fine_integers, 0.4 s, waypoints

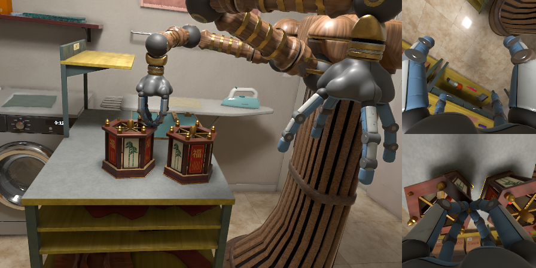R 632 115 189, 0 1 -100, -70 71 0, 9, tips 0 -14 177, 15 0 177, 0 15 177, -14 0 177. L 199 656 340, 0 0 -100, 0 -100 0, 195, tips 0 110 179, 110 0 179, 0 -110 179, -110 0 179. Base. Camera 511 1218 544, -6 -94 -33, -99 2 10
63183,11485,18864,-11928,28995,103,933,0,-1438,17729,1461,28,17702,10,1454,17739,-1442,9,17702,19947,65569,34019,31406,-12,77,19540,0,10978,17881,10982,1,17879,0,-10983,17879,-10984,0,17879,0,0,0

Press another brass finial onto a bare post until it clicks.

63260,11239,16595,-11972,29116,-1,0,0,160,16808,-775,35,16269,14,-883,16205,805,12,16273,20152,65612,33985,31404,-15,49,19540,0,10979,17881,10986,0,17877,0,-10987,17877,-10987,0,17877,-9,1,-2
